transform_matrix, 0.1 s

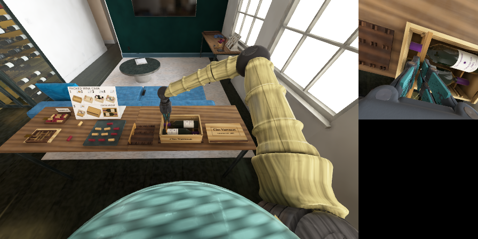R 775 -34 171, 0 -1 -100, -17 -99 0, 8. Base. Head -10 47. Camera 128 -15 843, 67 -12 -73, -18 -98 0
matrix: 0.985 -0.170 0.004 0.775 -0.170 -0.985 -0.005 -0.034 0.005 0.004 -1.000 0.171; gripper: 0.008
base: 0.000 0.000 0.000
head: -0.176 0.821

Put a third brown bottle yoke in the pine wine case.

matrix: 0.987 -0.161 -0.003 0.775 -0.161 -0.987 0.005 -0.034 -0.004 -0.005 -1.000 0.159; gripper: 0.000
head: -0.178 0.822
